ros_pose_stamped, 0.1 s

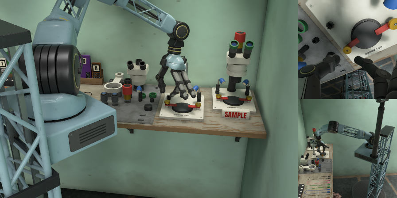R 720 207 99, -19 0 -98, 3 -100 -1, 34, tips 0 -30 176, 30 124 158, 0 28 178, -30 125 157. Base. Camera -305 -753 717, 62 66 -43, 73 -69 -1
pose: {position: {x: 0.7197, y: 0.2067, z: 0.0985}, orientation: {x: -0.995, y: -0.016, z: 0.097, w: 0.002}}
gripper: {position: 0.0344}
thumb: {thumb_x: 0.0000, thumb_y: -0.0300, thumb_z: 0.1758}
index: {index_x: 0.0303, index_y: 0.1239, index_z: 0.1577}
middle: {middle_x: 0.0000, middle_y: 0.0277, middle_z: 0.1784}
ring: {ring_x: -0.0303, ring_y: 0.1249, ring_z: 0.1568}
base: {forward: 0.0000, left: 0.0000, turn_left: 0.000}

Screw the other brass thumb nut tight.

pose: {position: {x: 0.7193, y: 0.2069, z: 0.1190}, orientation: {x: -0.991, y: -0.111, z: 0.072, w: -0.004}}
gripper: {position: 0.0351}
thumb: {thumb_x: 0.0000, thumb_y: -0.0304, thumb_z: 0.1757}
index: {index_x: 0.0303, index_y: 0.1253, index_z: 0.1561}
middle: {middle_x: 0.0000, middle_y: 0.0275, middle_z: 0.1784}
ring: {ring_x: -0.0303, ring_y: 0.1244, ring_z: 0.1574}
base: {forward: 0.0002, left: 0.0000, turn_left: 0.000}
